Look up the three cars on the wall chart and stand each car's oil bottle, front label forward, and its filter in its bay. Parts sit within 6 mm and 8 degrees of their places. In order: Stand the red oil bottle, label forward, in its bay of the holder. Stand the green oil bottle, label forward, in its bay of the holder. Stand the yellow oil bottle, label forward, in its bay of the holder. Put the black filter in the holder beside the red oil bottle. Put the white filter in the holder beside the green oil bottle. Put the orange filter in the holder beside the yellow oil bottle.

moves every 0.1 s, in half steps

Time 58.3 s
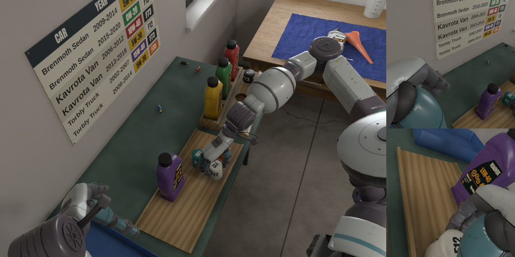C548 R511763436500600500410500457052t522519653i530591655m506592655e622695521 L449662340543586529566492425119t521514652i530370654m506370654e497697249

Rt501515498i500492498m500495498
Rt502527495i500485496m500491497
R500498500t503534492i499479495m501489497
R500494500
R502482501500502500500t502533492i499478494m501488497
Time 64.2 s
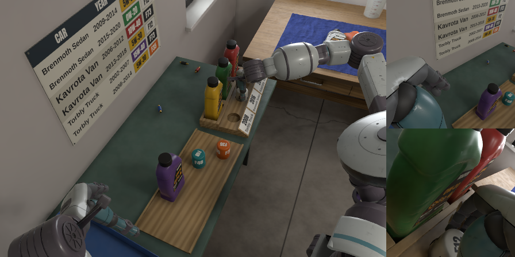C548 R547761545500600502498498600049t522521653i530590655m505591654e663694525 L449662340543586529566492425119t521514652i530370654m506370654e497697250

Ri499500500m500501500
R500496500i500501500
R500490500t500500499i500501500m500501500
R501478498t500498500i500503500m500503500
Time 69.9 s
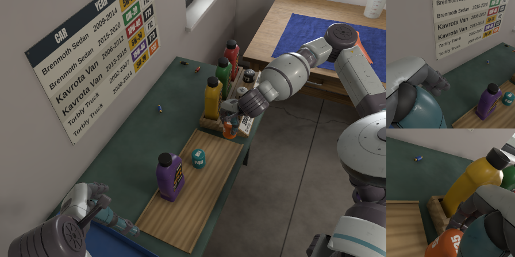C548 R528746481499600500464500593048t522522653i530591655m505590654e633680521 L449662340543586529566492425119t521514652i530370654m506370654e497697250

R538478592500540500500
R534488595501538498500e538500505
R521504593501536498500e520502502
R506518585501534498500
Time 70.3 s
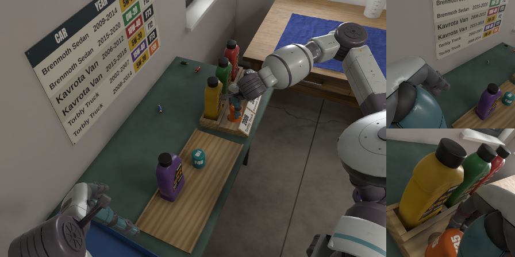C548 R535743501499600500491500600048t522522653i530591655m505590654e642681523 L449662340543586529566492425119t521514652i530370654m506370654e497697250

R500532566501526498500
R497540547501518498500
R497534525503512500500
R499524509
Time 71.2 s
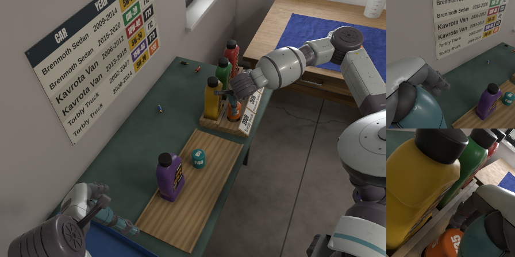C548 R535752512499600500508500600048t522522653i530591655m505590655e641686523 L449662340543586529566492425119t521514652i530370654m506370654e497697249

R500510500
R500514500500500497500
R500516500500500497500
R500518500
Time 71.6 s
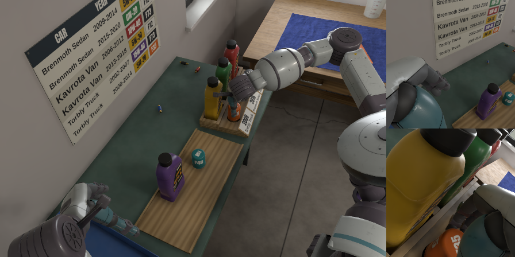C548 R535755512501600501508499600048t522522653i530591655m505590655e640687523 L449662340543586529566492425119t521514652i530370654m506370654e497697249

R500518500
R501520498
R501520498
R500520500
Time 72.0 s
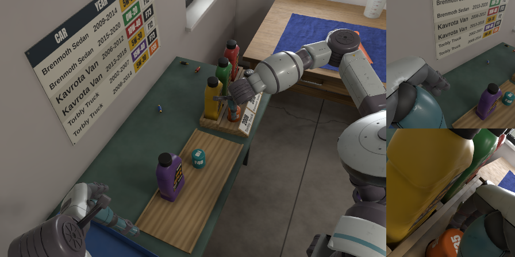C548 R535759512501600501508499600048t522522653i530591655m505590655e639689524 L449662340543586529566492425119t521514652i530370654m506370654e497697249

R500516500e500500500
hold
R500502500
Rt501533491
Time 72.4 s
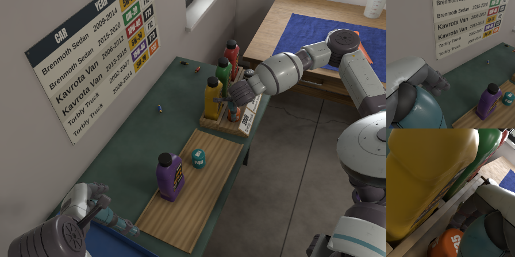C548 R535761512501600501508499600048t522522653i530591655m505590655e639689524 L449662340543586529566492425119t521514652i530370654m506370654e496697250

hold
Rt501525494i500484496m501491497
Rt500509499i500494499m500497499
Rt500499500i500501500m500501500
R500500500
Ri500501500
R498496499t500499500m500501500
R498492499t500498500i500503500m500503500
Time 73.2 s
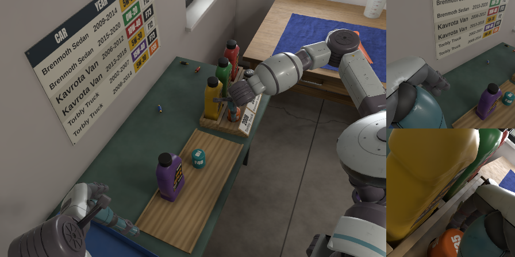C548 R535761512501600501508499600052t522520653i530593655m505592655e639689524 L449662340543586529566492425119t521514652i530370654m506370654e496697250

R500480500t500494500i500507500m500508500
R500468500t500492500i500510500m501510500
R503450500t500491500i500510500m501510500
R505436496t500491500i500510500m500510500
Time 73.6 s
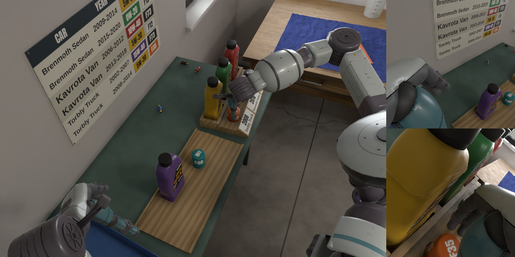C548 R535755512501600501508499600070t522512653i530603655m506602655e640686523 L449662340543586529566492425119t521514652i530370654m506370654e496697250

R515430493t500491500i500510500m500510500
R525432488e527468497
R539432486
R546430483
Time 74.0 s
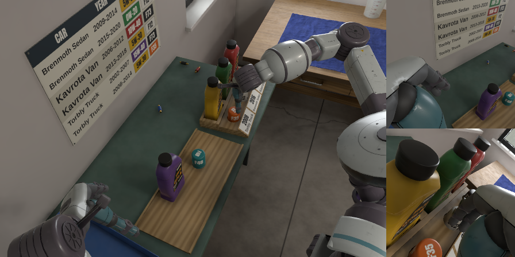C548 R540740509501600501508499600088t522504653i530612655m506612655e645680523 L449662340543586529566492425119t521514652i530370654m506370654e497697250

R545440485
R535452488
R523470492
R513480495
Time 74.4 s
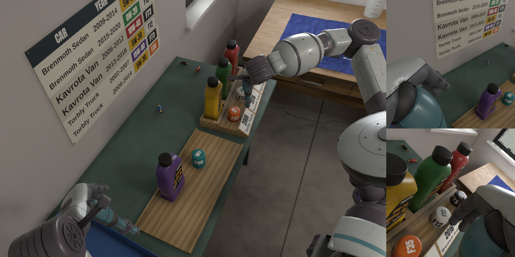C548 R548729507501600501508499600089t522503653i530612655m506612655e652678522 L449662340543586529566492425119t521514652i530370654m506370654e497697250

R507492497
hold
hold
hold
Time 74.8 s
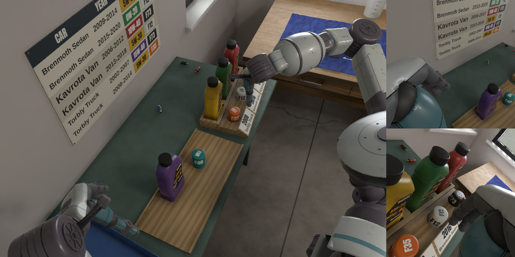C548 R549728506501600501508499600089t522503653i530612655m506612655e653677522 L449662340543586529566492425119t521514652i530370654m506370654e497697250

hold
hold
hold
hold
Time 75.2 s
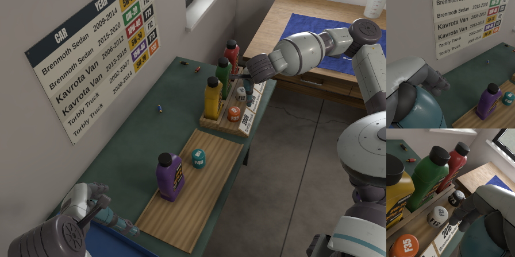C548 R549728506501600501508499600089t522503653i530612655m506612655e653677522 L449662340543586529566492425119t521514652i530370654m506370654e497697250

hold
hold
hold
hold
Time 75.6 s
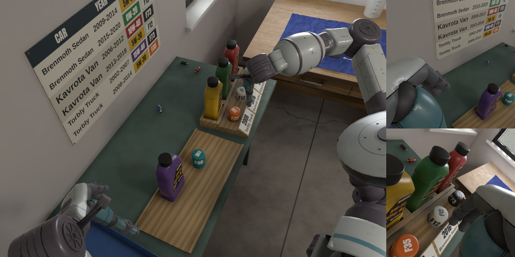C548 R549728506501600501508499600089t522503653i530612655m506612655e653677522 L449662340543586529566492425119t521514652i530370654m506370654e497697250

done
